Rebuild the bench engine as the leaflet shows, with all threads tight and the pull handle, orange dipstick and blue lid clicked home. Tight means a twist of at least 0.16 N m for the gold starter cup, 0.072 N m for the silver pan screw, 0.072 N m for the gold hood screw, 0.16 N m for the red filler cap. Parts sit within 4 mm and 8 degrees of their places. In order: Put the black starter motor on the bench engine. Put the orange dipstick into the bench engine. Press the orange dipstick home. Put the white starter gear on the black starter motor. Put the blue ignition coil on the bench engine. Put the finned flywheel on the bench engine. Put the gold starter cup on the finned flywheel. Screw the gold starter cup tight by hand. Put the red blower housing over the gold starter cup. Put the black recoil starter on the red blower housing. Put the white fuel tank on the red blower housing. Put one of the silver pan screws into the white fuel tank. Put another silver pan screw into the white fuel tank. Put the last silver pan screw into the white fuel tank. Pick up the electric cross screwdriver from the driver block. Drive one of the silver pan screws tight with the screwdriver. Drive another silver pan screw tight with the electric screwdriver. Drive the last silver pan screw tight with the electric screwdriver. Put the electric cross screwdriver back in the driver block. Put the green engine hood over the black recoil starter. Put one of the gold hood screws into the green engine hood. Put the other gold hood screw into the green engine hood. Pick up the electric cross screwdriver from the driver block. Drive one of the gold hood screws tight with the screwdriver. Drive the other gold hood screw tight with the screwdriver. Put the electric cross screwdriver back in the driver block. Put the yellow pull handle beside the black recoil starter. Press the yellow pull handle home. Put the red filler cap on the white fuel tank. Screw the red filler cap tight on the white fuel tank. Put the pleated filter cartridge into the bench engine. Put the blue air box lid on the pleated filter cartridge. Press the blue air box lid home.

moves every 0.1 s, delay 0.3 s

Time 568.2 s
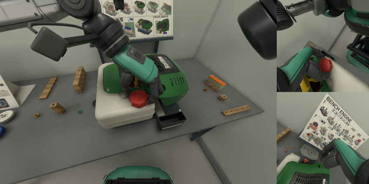C549 R483508349499600502482498598000t515543619i522548625m505546623r490542559l479540553e553506290 L501552291499600500403499524048t516489624i524427625m506426626r490460560l479460554e398515277 E500535

Rt499498500i501499500m498501501r500501498l500501498
Rt498490502i500503501m499505502r500501498 L499500500500501501500
Ri500503501m500505502r499500500l501500500 Lt499481498r500499499
Rt499493502r500499503l501499502
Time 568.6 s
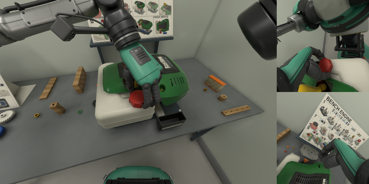C549 R483509349499600502482498598000t516544619i525549625m505546623r490543556l478542551e553506290 L500552290501600500433501575047t516489624i524427625m506426626r490459557l478459552e408520286 E500535

Rt501509498i498495498m500495498r500499504l501498504 Lt500488499i499506499m500507498
Rt503525490i496486494m499487493r500499503 Lt500497500i500501500m500502500
Rt505534482i494481490m499483488r500500501l500500501 L500501501500499500500t500501500i500499500m500499500r500501500
Rt504525487i496487493m498488492r500501497l500501498 Lt500501500i500499500m500499500
